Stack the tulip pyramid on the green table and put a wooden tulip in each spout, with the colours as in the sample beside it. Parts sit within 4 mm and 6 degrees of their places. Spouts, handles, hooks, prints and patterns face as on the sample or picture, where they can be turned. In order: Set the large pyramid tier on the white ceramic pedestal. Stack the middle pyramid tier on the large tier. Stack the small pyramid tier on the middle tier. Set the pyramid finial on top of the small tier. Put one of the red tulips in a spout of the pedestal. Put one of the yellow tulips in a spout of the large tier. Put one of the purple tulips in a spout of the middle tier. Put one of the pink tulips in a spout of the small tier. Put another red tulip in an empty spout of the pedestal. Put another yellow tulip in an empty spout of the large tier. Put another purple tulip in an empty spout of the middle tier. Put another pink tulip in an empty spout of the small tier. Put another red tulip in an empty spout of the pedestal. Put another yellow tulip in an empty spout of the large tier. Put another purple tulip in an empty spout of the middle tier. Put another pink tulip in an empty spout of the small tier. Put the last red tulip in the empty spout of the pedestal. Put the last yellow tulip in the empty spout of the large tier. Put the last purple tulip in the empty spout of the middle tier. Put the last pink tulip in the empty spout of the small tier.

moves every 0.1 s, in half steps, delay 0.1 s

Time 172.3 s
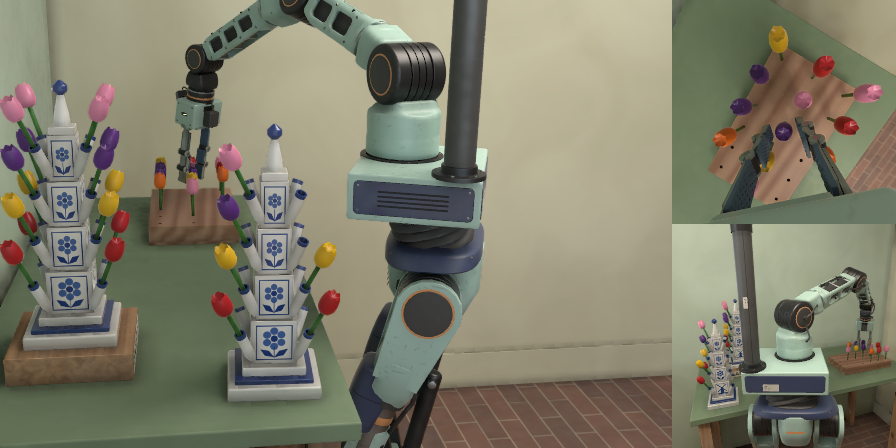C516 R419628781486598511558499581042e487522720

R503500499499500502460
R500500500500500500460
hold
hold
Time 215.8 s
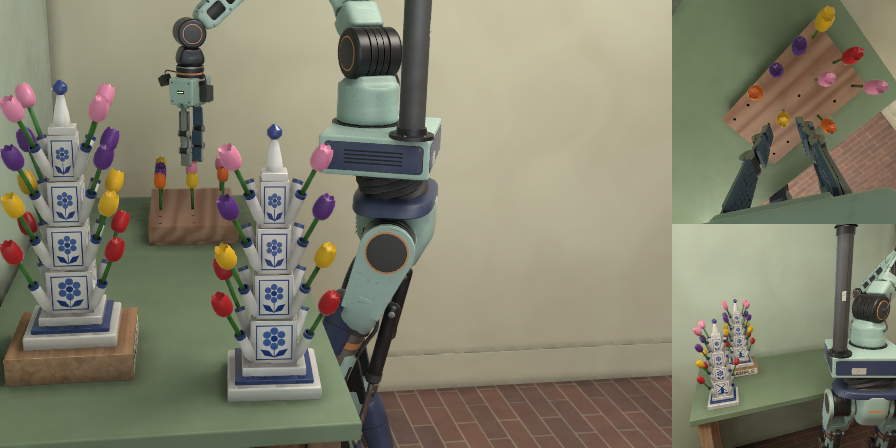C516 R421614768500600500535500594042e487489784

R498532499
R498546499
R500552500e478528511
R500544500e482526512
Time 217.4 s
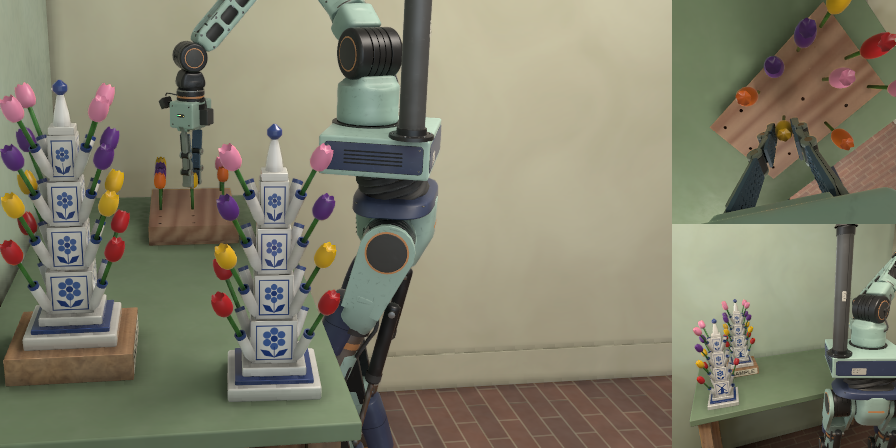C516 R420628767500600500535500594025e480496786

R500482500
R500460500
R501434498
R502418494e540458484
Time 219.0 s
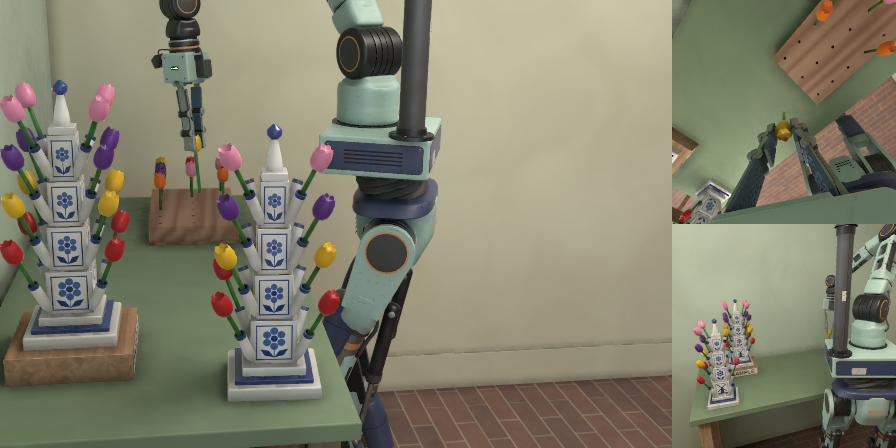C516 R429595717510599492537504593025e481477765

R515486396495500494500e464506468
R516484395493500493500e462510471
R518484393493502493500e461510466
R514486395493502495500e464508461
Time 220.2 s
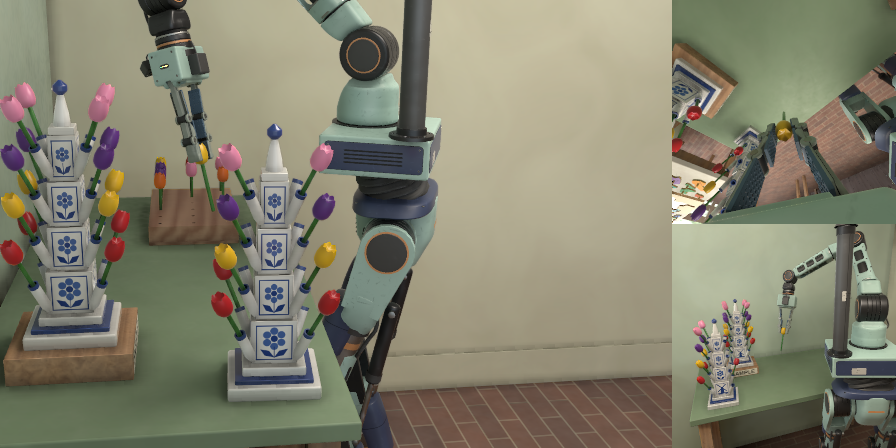C516 R440585647524595480541509591025e457484734

R518486393493502495500
R518486393493502495500e476530433
R516488395492500494500
R518490393493500493500
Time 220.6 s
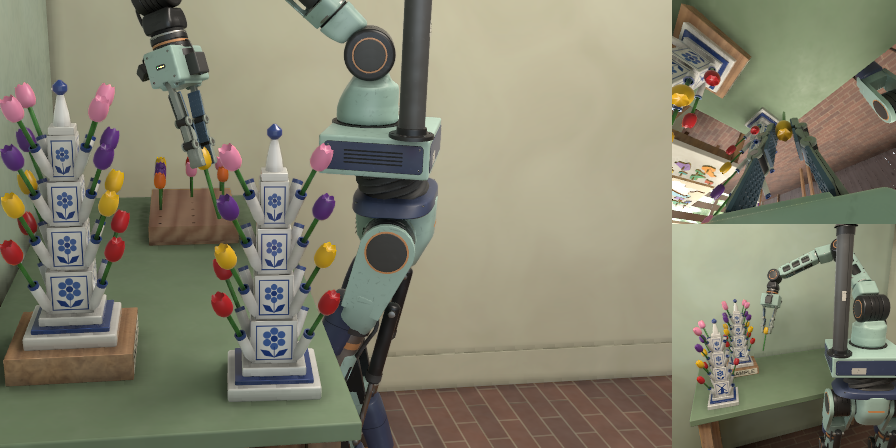C516 R444582624529593476542510590025e451490719

R519494394495502494500
R524502395493502495500
R526518406493502495500e490542433
R524530422493502495500
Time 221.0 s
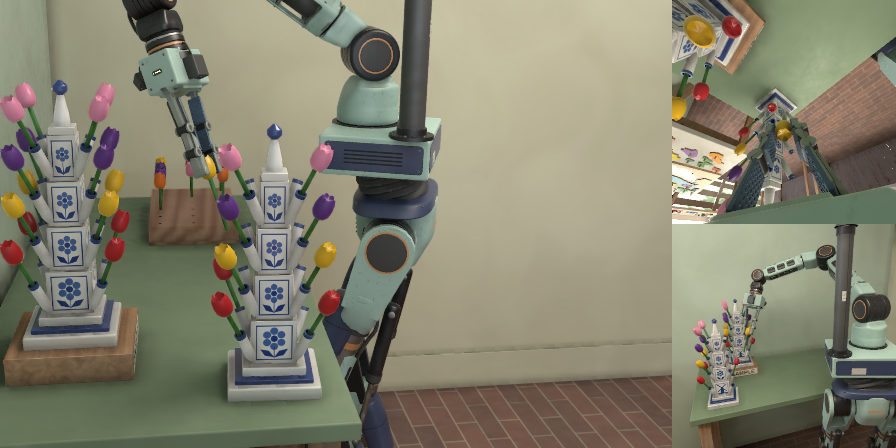C516 R448581600534590473543511590025e449498701

R519532448
R514528473
R507516490
hold
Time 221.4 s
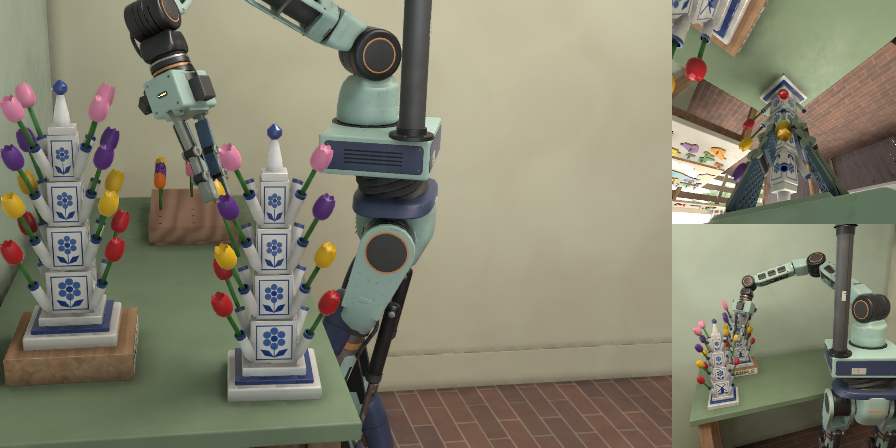C516 R453587588535589470544512589025e448505692

hold
hold
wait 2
R504508498
R507516493501500498500
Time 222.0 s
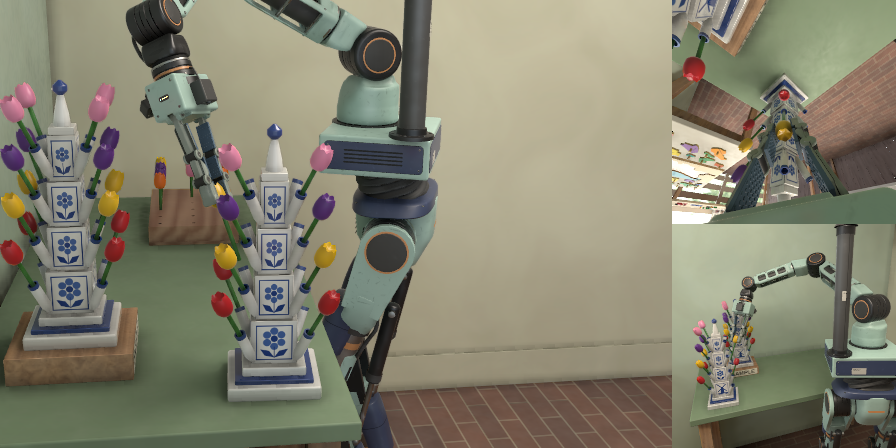C516 R453588588535589470544513589025e448505692

R508522491
R510522492
R510524492
R511528491
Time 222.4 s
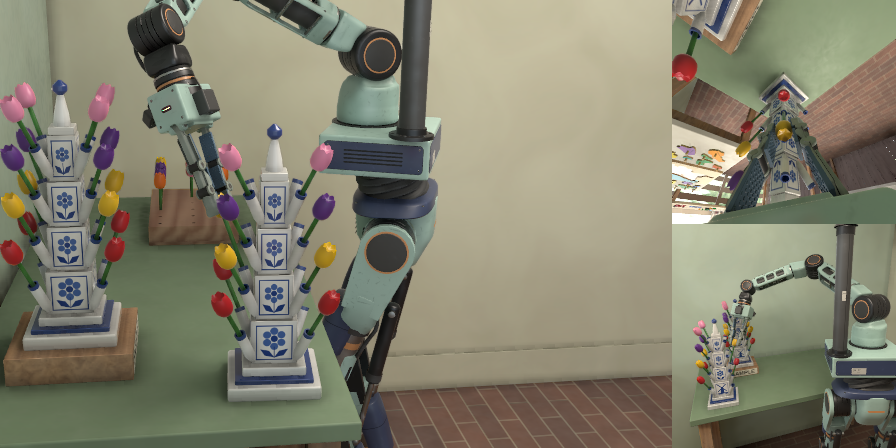C516 R455592586536589470544512589025e448507690

R511530491
R512526494
R508514496
R501504498
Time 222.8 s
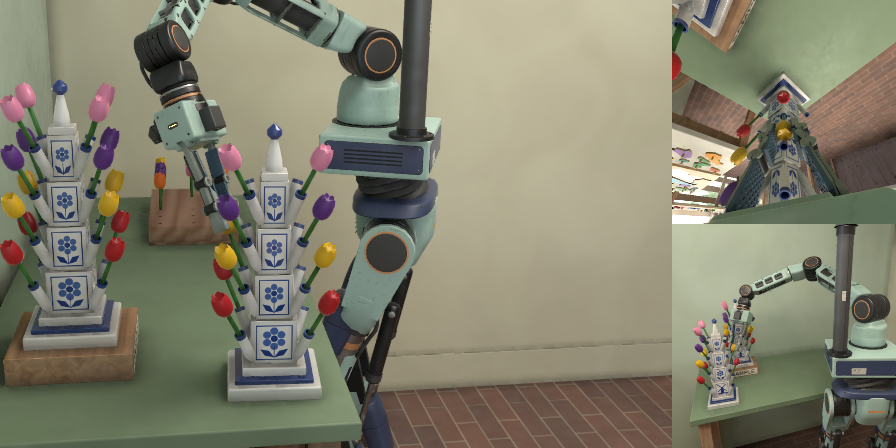C516 R457598585536589470544512589025e447509687

hold
hold
hold
hold
R500500500498500499517
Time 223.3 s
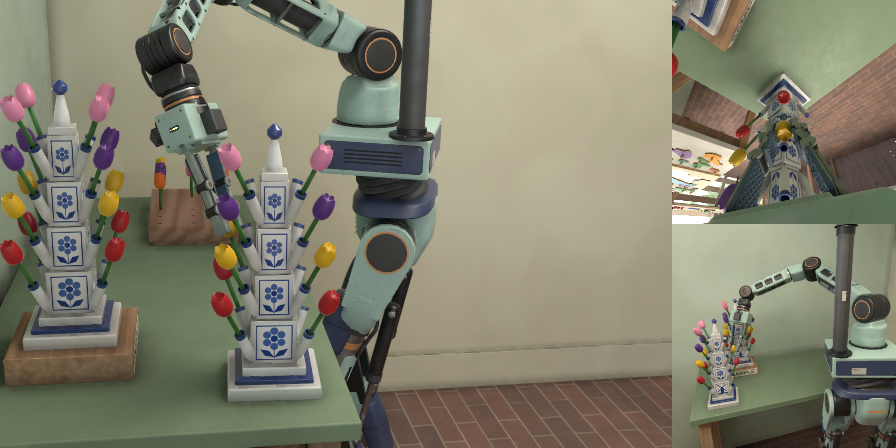C516 R457599584536589470544512589025e447509687

hold
R500500500500500500500
hold
hold
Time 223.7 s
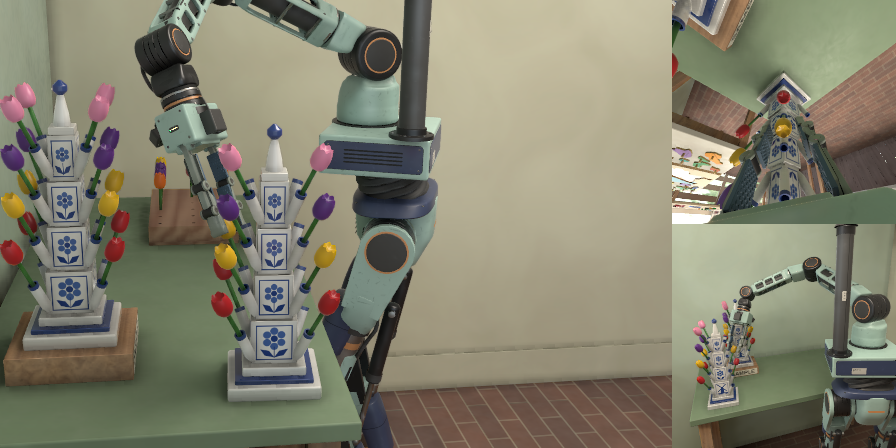C516 R457599584536588470544512589042e447510687

hold
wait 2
R494484505
R485466514e498488518
R476448527e498478530
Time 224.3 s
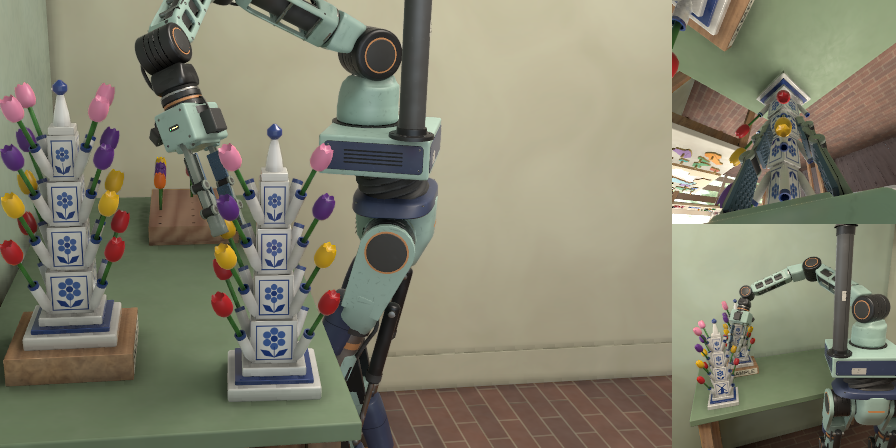C516 R457598584536588470544512589042e447509688

R469440542502500501500e501468542
R465450566503502502500e500462556
R466470588505502503500e501460569
R467486601505502503500e503462577
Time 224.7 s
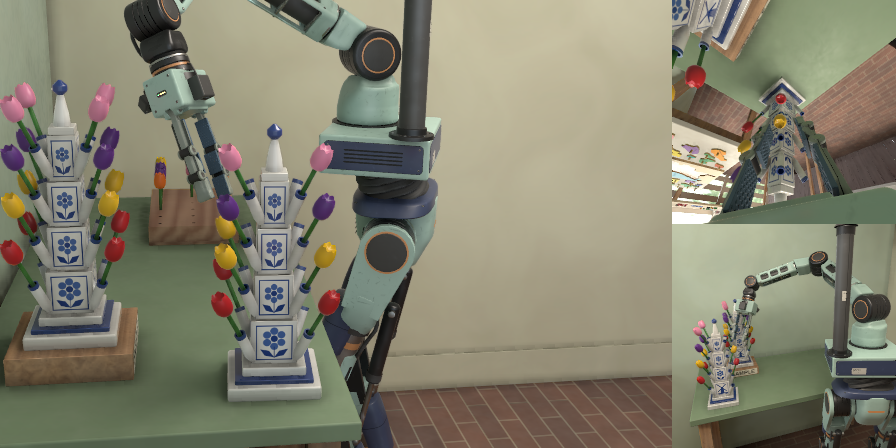C516 R452587592535589470544512589042e447502697

R470496601507502505500e505466574
R470504603507502505500
R471506602508502503500
R472508604508502503500
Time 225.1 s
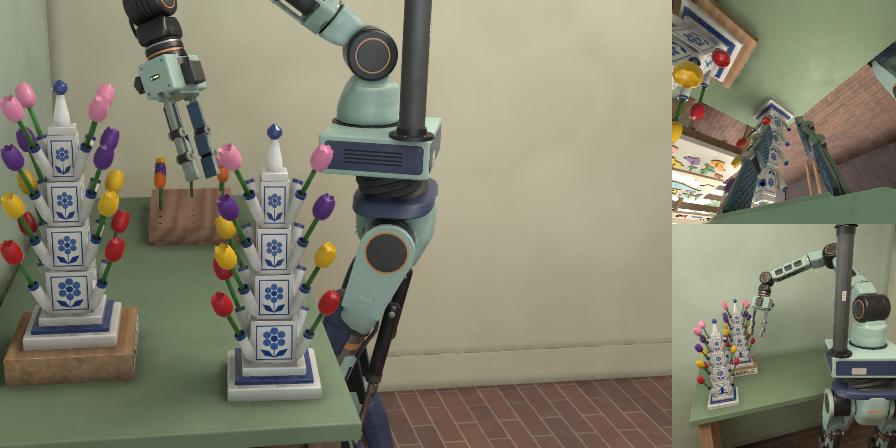C516 R444585616530591473546511588042e449494714

R473510603507502505500e516478565
R473512603507502505500e519480564
R472512604508502506500e522480559
R473512603508502506500
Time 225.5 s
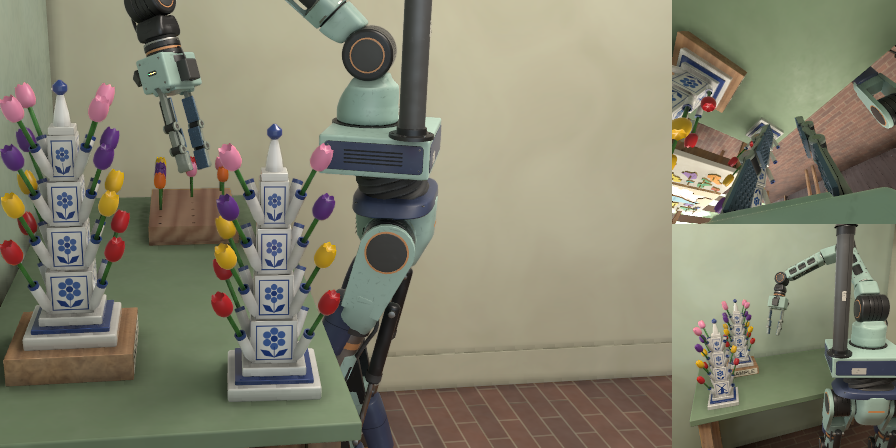C516 R437587639527593476547509588042e453488729

R473510603507502505500
R473510603508502503500
R473512603507502505500e526490550
R473512600507502505500e526492550
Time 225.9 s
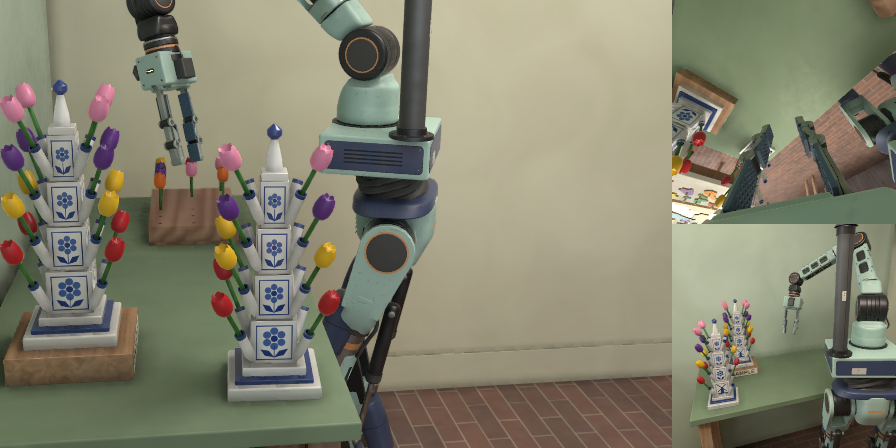C516 R431589662523595480549506587042e459484742

R472510604507502505500e528492544
R473510603508504506500e529490539
R474512601508504506500e527494538
R472512604507502505500
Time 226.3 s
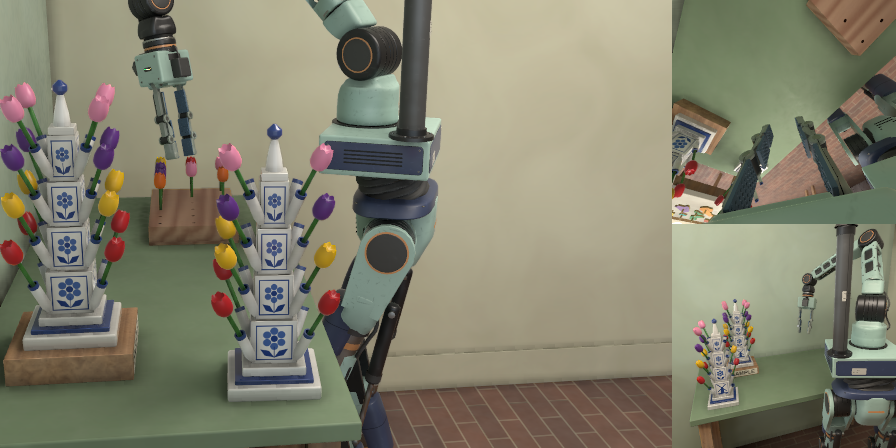C516 R425591684519597484551505586042e465482752

R472512604507502505500
R472512604507504505500
R473510603505502506500e522502535
R472510604507502507500e521504536
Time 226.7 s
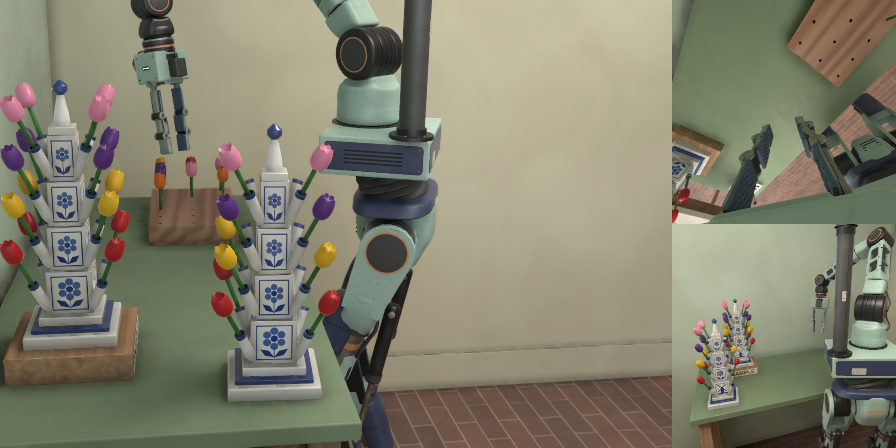C516 R419594707515598487552503585042e471482760

R473512603508504506500
R473512600507504505500
R472512604505502506500
R472512604505502506500e515514532
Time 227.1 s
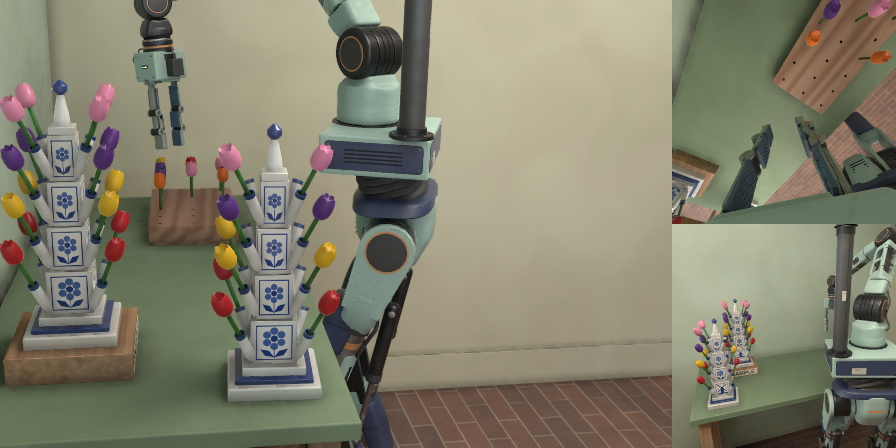C516 R413596730510599491554502584042e475483768

R472514604505504506500e511518534
R473516600505504506500e508518530
R473518603507502507500e505520528
R473522603507502507500e501524530
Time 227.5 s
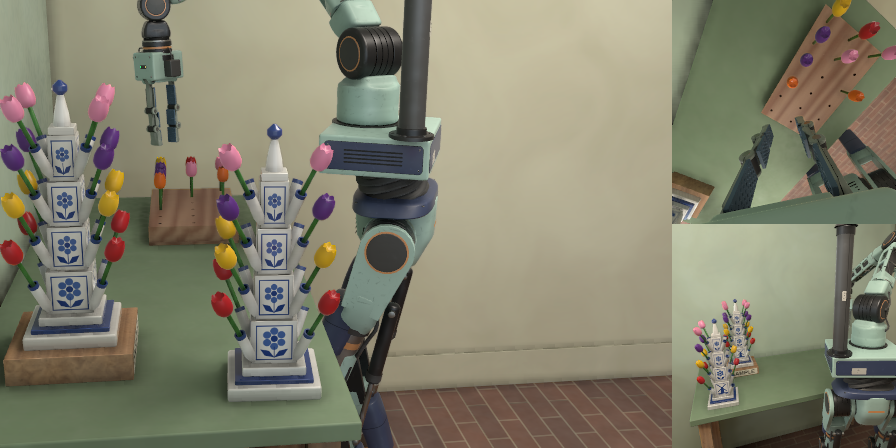C516 R407599752506600494556501583042e477487775

R475528597505504506500e497528529
R477542583505504506500e491534528
R482552565507502505500e489536524
R489548541
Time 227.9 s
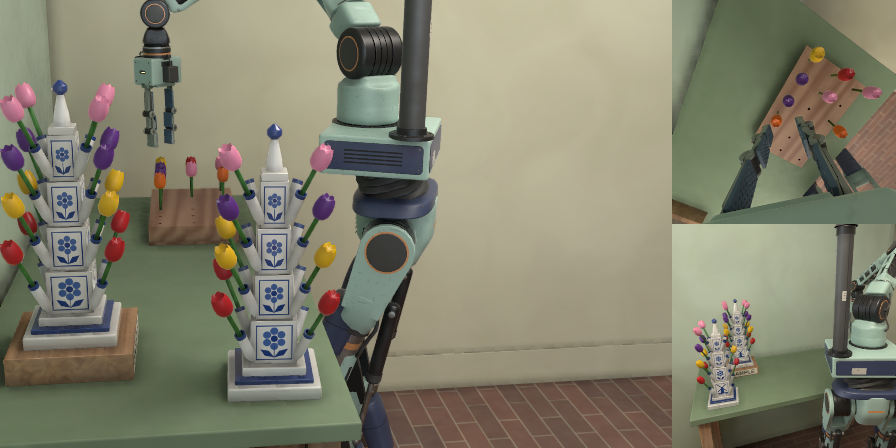C516 R402606773502600498558501582042e477493782

R494536515
R498520503
hold
hold
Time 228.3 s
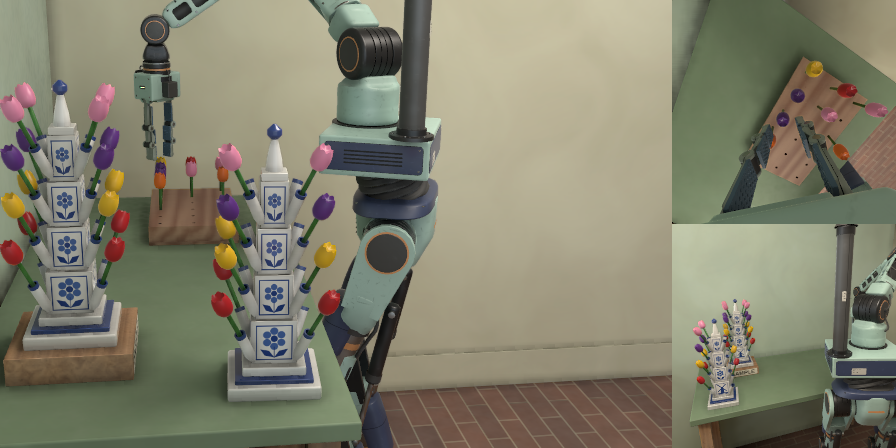C516 R400614779501600500558500581042e474499784

R499516497501500503500
R499534497
R499548497
R500552500
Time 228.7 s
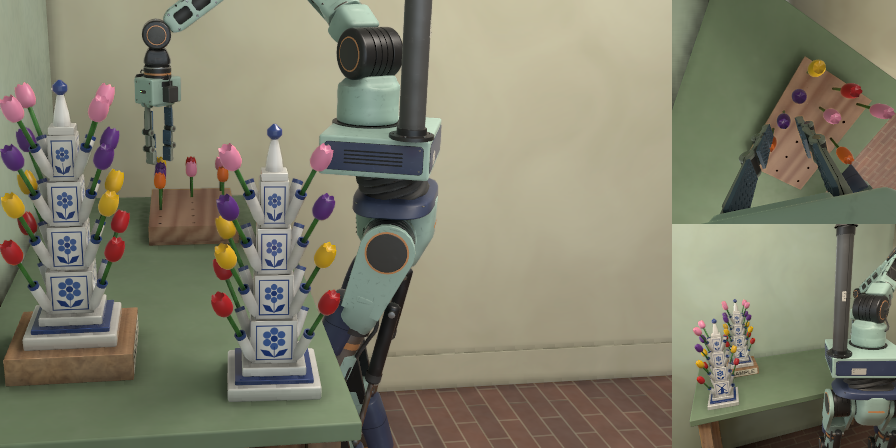C516 R400617779499600500558500581042e473500785

R500544500
R500530500
R500516500
hold
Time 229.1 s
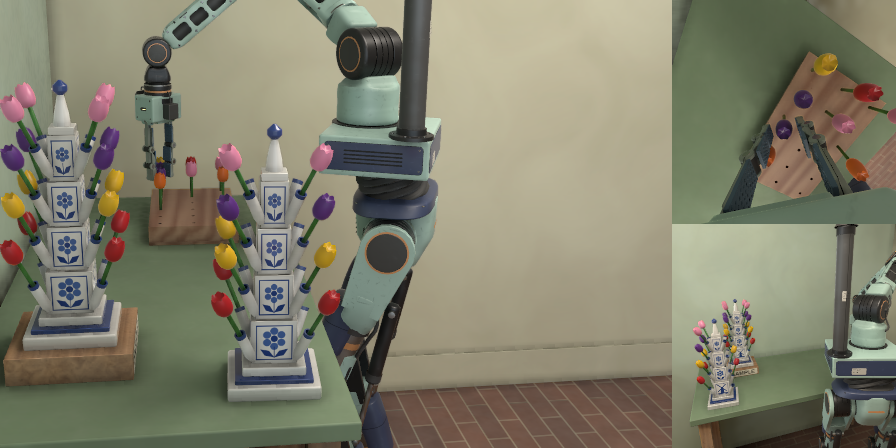C516 R400627778500600500558500581042e470504785

hold
R500498500500500500460
R500500500500502500460
R500500500500502500461
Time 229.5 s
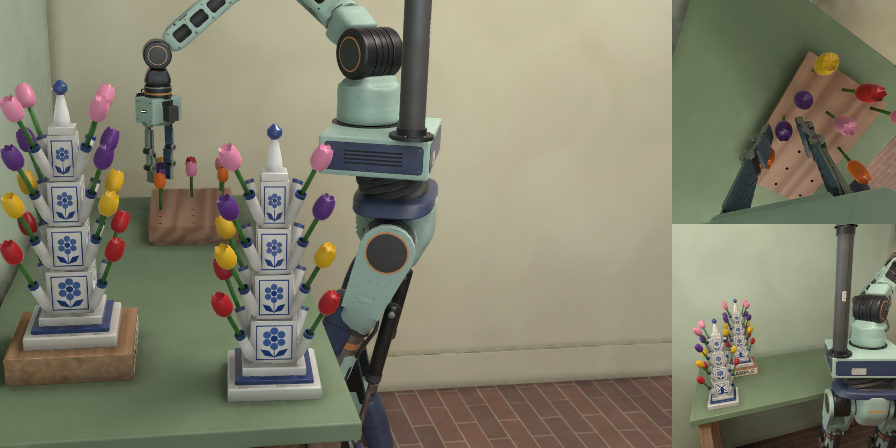C516 R400628778499600500558500581039e470505785

hold
R500500500
hold
hold
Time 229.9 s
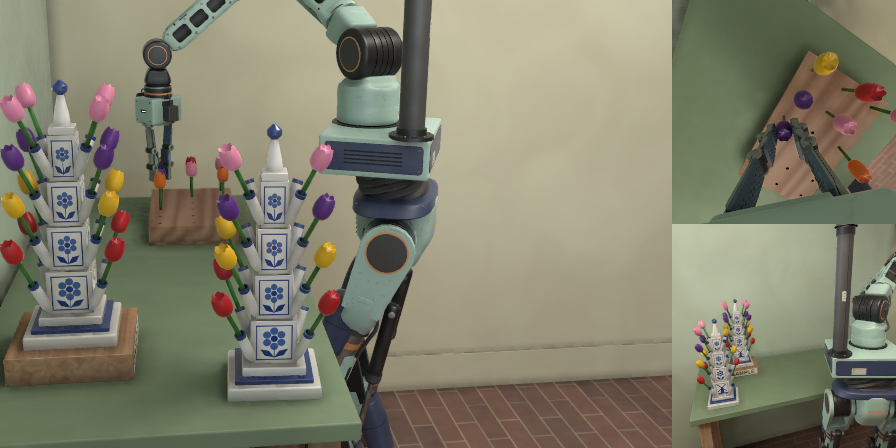C516 R400628778499600500559500581025e470504785

hold
R500482500e509496504
R500460500
R503432499
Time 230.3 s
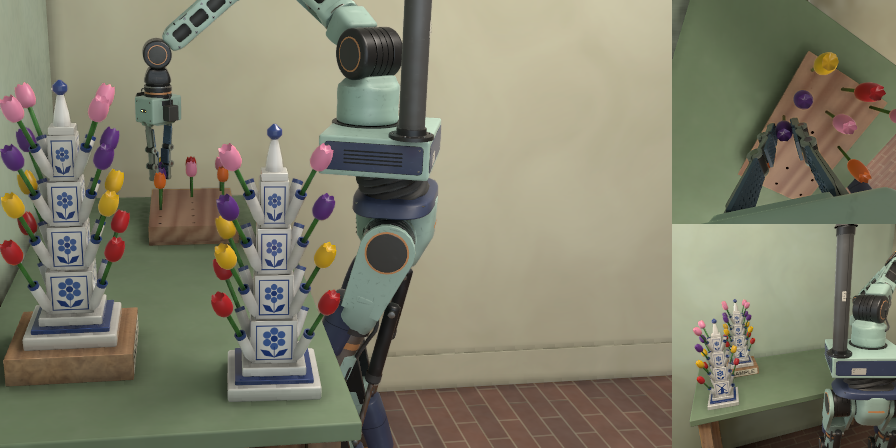C516 R400627778499600500559500581025e470504786

R505414496
R517404490499498497500
R529404479499498494500e541446479
R539416457497498493500e540448477
